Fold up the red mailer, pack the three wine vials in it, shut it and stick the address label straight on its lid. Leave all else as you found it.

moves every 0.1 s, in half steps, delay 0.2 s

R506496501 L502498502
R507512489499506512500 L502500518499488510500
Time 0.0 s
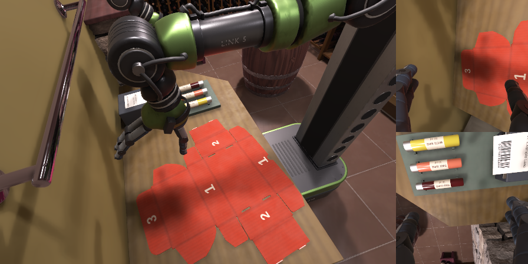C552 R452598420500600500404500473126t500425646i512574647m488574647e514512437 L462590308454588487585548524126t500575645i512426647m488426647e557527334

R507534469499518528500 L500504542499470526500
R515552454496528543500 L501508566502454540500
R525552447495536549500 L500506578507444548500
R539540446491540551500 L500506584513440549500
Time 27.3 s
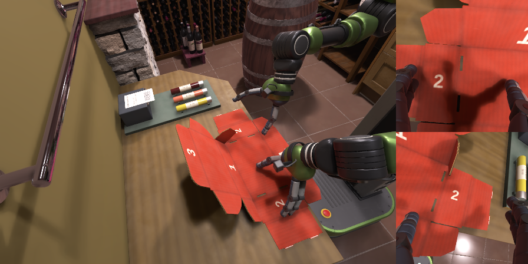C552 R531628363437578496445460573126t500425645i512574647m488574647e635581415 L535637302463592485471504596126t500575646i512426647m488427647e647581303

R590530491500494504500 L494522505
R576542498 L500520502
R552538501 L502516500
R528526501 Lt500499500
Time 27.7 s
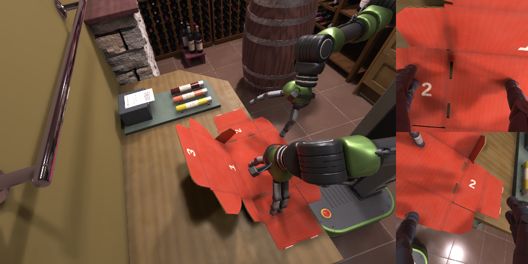C552 R546630360433574491441455567126t500425645i512574647m488574647e646578423 L530640304481598491471503596126t500575646i512426647m488426646e632578302

R510512501
hold
hold
Lm500501501
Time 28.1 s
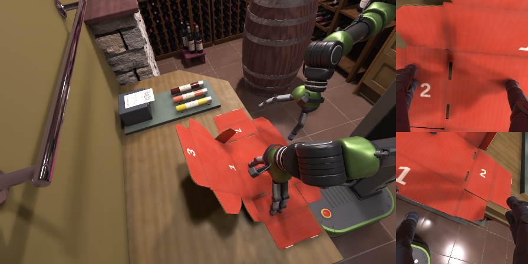C552 R552635360433574491441455567126t500425645i512574647m488574647e649577427 L530641304481598492471502596126t500576645i512426647m488426646e631578302

R500502500
R490510497
R479522492
R471530491
R469532489 Lt500499501
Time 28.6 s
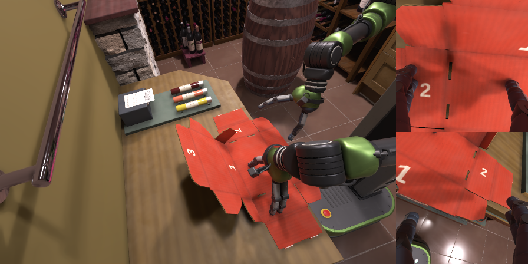C552 R552636360433574491441455567126t500425645i512574647m488574647e649577427 L530641304481598492471502596126t500576645i512426647m488425646e631578302

R473518491
R477498492 Lt500498501
R481468496496502500500
R482450498494506499500 Lt500498500m500502501
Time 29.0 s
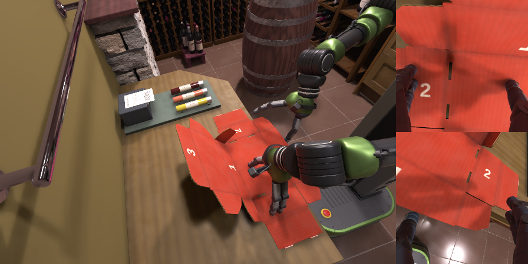C552 R548640359433574491441455567126t500425645i512574647m488574647e645578424 L530641304481598492471502596126t500576646i512426647m488425646e631578302

R478440500485516495500
R470440501479526492500t500501501 L504514500
R466448499476532484500t500502501
R462458498478536478500t500503502
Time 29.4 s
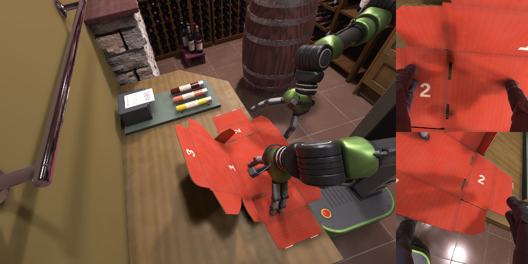C552 R545635359434574490442457570126t500423644i512574647m488574647e644579422 L530641304481598492470502595126t500575645i512426647m488425646e631578302

R459470496479538472500t500504502 Lm500503501
R457482494481538470500 Lt500499501
R455496492483540470500
R455506490485540471500t500504502 Lm500503501
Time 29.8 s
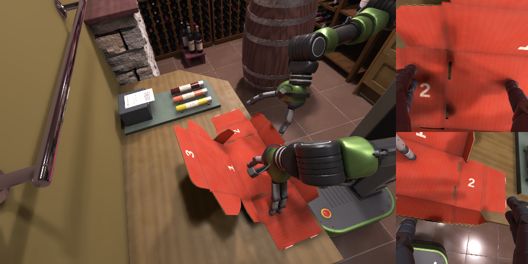C552 R540629359440580492452472583126t500423645i512574647m488574647e641580419 L530641304481598492470502595126t500575645i512426647m488425646e631578302

R457516488489534475500 Lt500498501
R459520490492526481500
R469518493495518488500t500505501
R483512496497512494500 Lm500503502
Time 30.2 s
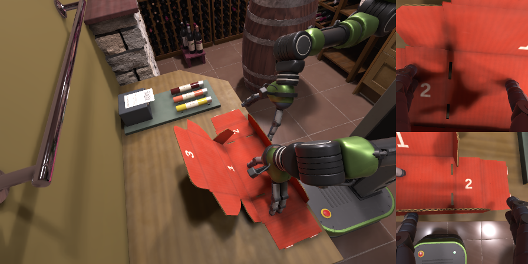C552 R534629358452588496465485593126t500424645i512574647m488574647e632581413 L530641304481598492469502595126t500576645i512426647m488426646e631578302

R511498505499510494500
R538486514501510490500
R561488522501510490500t500504502 Lt500498501m500504501
R569498527
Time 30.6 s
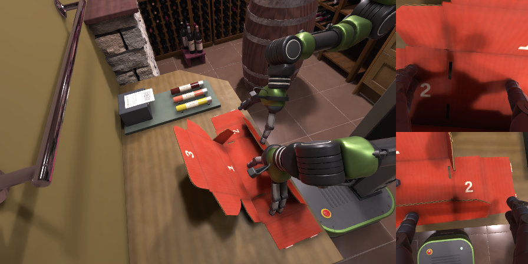C552 R531631357457590497471490595126t500425645i512574647m488574647e628581411 L529641304481598491469502595126t500575645i512426647m488426647e631578302

R562510540504504496500
R544518556508504495500t500501501
R518518579512504495500t500499500 Lt500497502
R496514599515504492500t500497499
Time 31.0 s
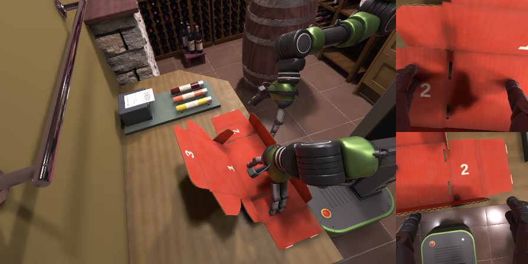C552 R540630361461592499474491596126t500428647i512574647m488574647e635581415 L530641304481598492469502595126t500576645i512426647m488426646e631578302

R481510612517504490500
R477508613517504490500t500498499 Lt500497501m500504502
R483506586513504493500
hold
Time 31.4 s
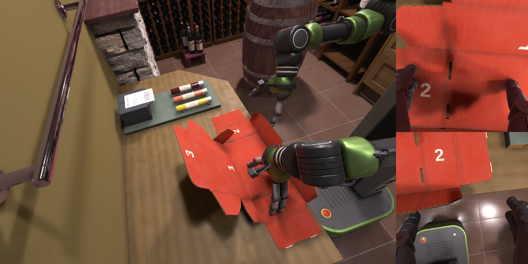C552 R542633375465593505475485596126t500426646i512574647m488574647e639580415 L530641304481598492470502595126t500575646i512426647m488426646e631578302

hold
Lm500505502
hold
hold
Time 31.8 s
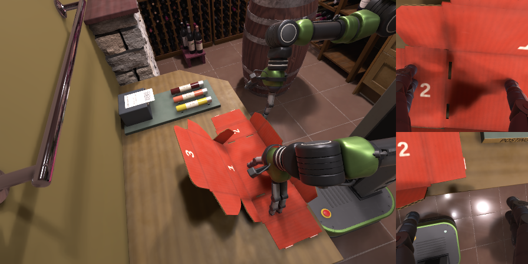C552 R539634386468594511476481595126t500425646i512574647m488574647e638580413 L530641304481598492470502595126t500575646i512426647m488425646e631578302

R478492498498498502500 Lm500505502
R455486496496496502500
R437482492494496503500
R432482485492496499500 Lt500497501
R433488473491496493500 Lm500506502
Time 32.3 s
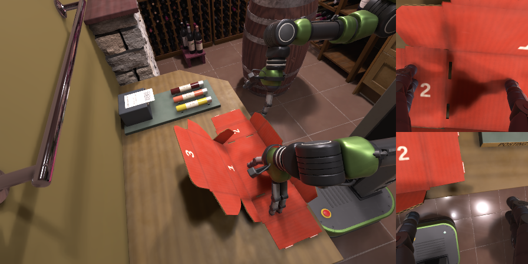C552 R537633386467594510476481595126t500425646i512574647m488574647e635581412 L530641304481598492470502595126t500575646i512426647m488425647e631578302

R438496462493496487500
R451504449496496478500 Lt500497501
R466510439499498474500
R487510433503500474500
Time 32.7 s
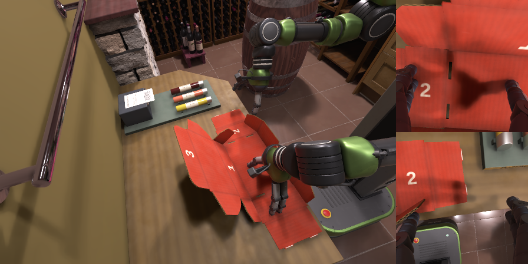C552 R526631382470595506473486595126t500425646i512574647m488574647e623581410 L530641304481598492470502595126t500575645i512426647m488425646e631578302

R509510429505500473500t500499499
R530510435506500479500
R545510443505500485500t500498499
R550512457501500492500t500497499
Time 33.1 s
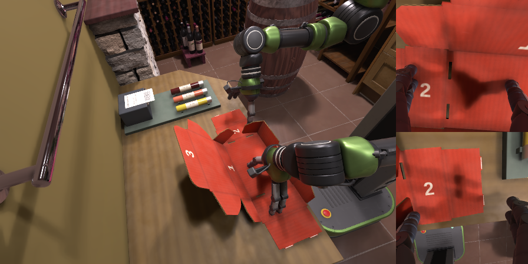C552 R523633373483598506470489595126t500426646i512574647m488574647e611580407 L530641304481598492470502595126t500575645i512426647m488425646e631578302

R547512471 Lm500507502
R537512484t500497499
hold
R498500504
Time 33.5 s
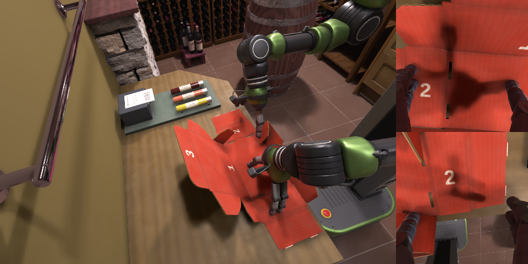C552 R529634365490599508470489595126t500425645i512574647m488574647e611580406 L530641304481598492470502595126t500575645i512426647m488426646e631578302

R477492512 Lm500507503
R462486520t500501500 Lt500496502
R456482525500500502500
R471480535501502514500t500501501
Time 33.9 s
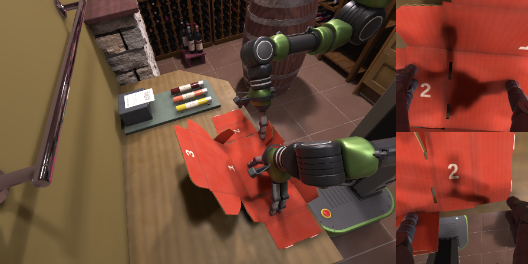C552 R531635365490599507470490595126t500423645i512574647m488574647e612580406 L530641304481598492470502595126t500576645i512426647m488426646e631578302

R488476543503502530500t500501501
R505474552504504540500
R512472559504502544500
R515478571503502534500
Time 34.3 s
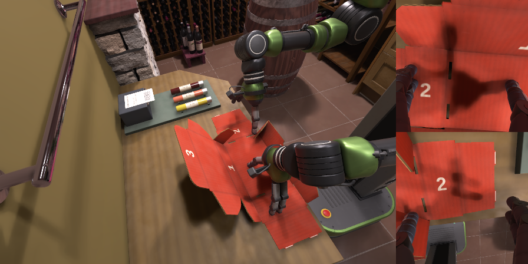C552 R525632369484598508471488595126t500424645i512574647m488574647e612580406 L530641304481598492470502595126t500575645i512426647m488426646e631578302

R514486579
R510492563 Lt500496502m500508503
hold
hold
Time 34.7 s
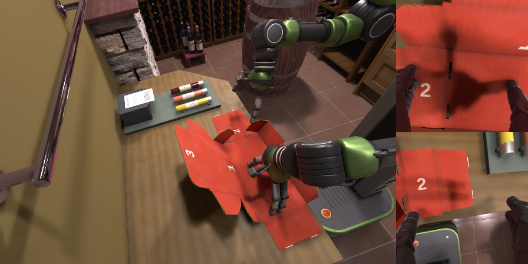C552 R527629380466593510475481595126t500425646i512574647m488574647e625581410 L530641304481598492470502595126t500575645i512426647m488426646e631578302

R502500504
Lt500495501
hold
R502500502502496502500t500504500i500496500m500496500
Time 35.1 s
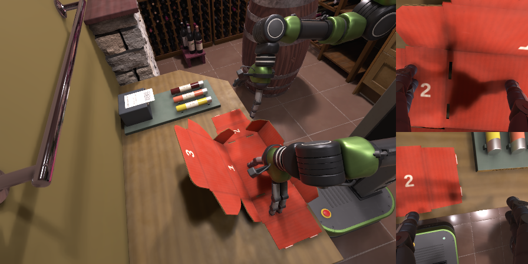C552 R528628385465593510475480595126t500425646i512574647m488574647e628581411 L530641304481598492470502595126t500575646i512426647m488426646e631578302

R511502505509480509500t500512500i500488500m500488500 L514514501
R519502510516462520500 L520514502
R526504515521448528500t500510499i500489499m500489499 L528514503
R530502517525440532500t500510499i500490499m500490499 L533514505500504500500
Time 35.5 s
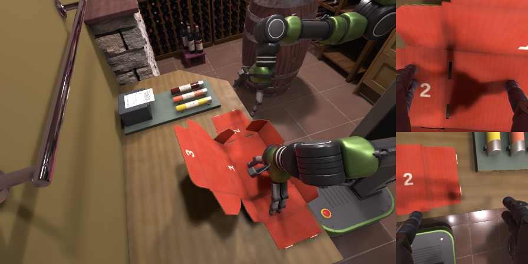C552 R528628385462592511471477593115t500433646i512565647m488565647e628581411 L530641304481598492470502595126t500575645i512426647m488425646e631578302

R530504519527436531500t500503500i500498500m500498500 L535514505
R530506519527436531500t500516501i500488501m500488501 L533514505t500495503
R528510519527436531500t500503500i500497500m500497500 L531514505
R528514519525436532500t500515500i500488500m500488500 L531514505500502498500m500509504
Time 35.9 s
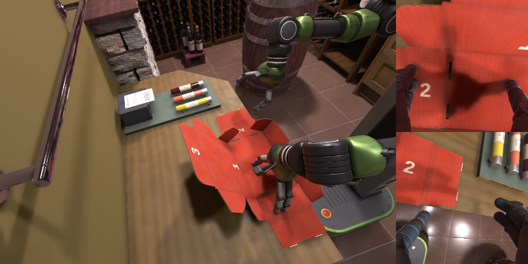C552 R532629388445583507449459576097t500442646i512557647m488557647e637580413 L534641305480598492472502596126t500575645i512426647m488426646e634579302

R526528517523444528500t500497499i500502499m500502499 L533514505
R522540514521454524500i500503500m500503500 L533514505m500509503
R515550509514470517500 L535516505
R510552503 L533516505500502500500
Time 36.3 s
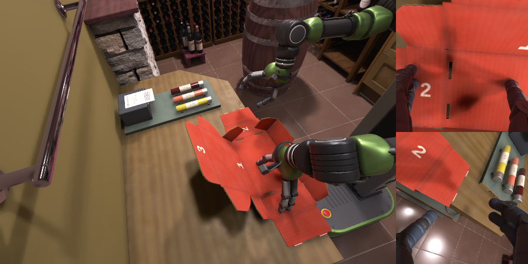C552 R536632391431572497436441550081t500451646i512549647m488549647e647579414 L537641305480598492472502596126t500575646i512426647m488426647e638579302

R504538502 Lt500495502
hold
R502510500 L512514501500502498500
hold
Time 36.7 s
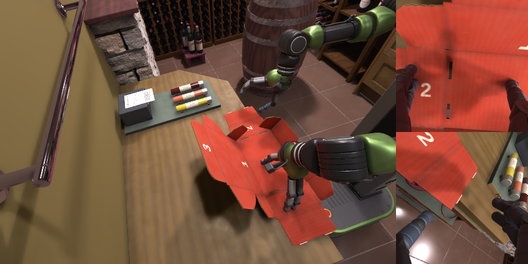C552 R537639391428569493435435540089t500446645i512553647m488553647e651578414 L540641306480598492473502596126t500575646i512426647m488426647e641580303

hold
Lm500508503
R498500500
R485504495
R471508493 Lt500495501
